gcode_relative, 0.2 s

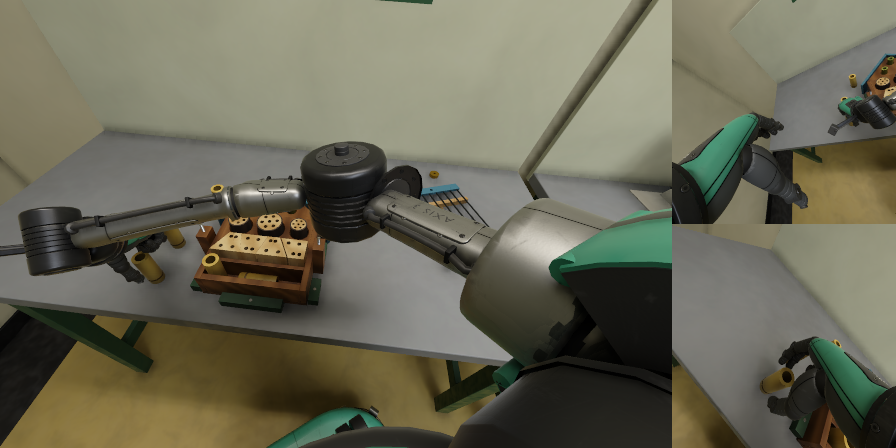R 531 134 64, 3 2 -100, 97 -24 2, 52, tips 15 14 124, 24 80 125, 7 81 125, -10 41 63, -22 40 58. L 410 331 396, 0 0 -100, -99 16 0, 96, tips 15 12 123, 21 -106 124, 4 -106 125, -13 -107 122, -28 -104 102. Base. Head -28 43. Camera 114 -39 505, 58 -34 -74, -46 -88 4

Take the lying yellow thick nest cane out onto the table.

T1 G91 G1 X0.0 Y0.0 Z0.0 A0.0 B0.0 C0.0 S51.7
T1 M100 (ring) 0.0 0.1 1.5
T1 M100 (little) 0.7 0.0 0.9
